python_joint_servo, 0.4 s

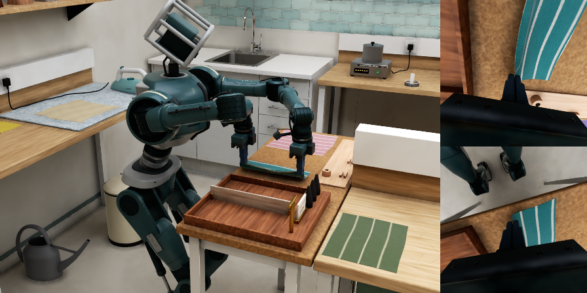R joints 107 12 -105 121 -83 68 -67, 293 23 924, 1 8 -100, 13 99 8, 2. L joints 93 6 -95 70 -89 91 -123, 511 -2 925, 1 8 -100, 13 99 9, 2. Torso joints 361. Base. Camera 797 -1597 1642, -32 87 -36, 94 35 0
right.servo_j([1.860, 0.215, -1.828, 2.105, -1.448, 1.188, -1.173])
right.gripper.move(0.002)
left.servo_j([1.616, 0.104, -1.653, 1.228, -1.549, 1.585, -2.154])
left.gripper.move(0.002)
torso.move(0.361)
base.move(0.000, 0.000, 0.000)

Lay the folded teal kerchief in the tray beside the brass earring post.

right.servo_j([1.980, 0.253, -1.676, 2.075, -1.242, 1.309, -1.240])
right.gripper.move(0.001)
left.servo_j([1.732, 0.097, -1.581, 1.197, -1.470, 1.706, -2.176])
left.gripper.move(0.001)
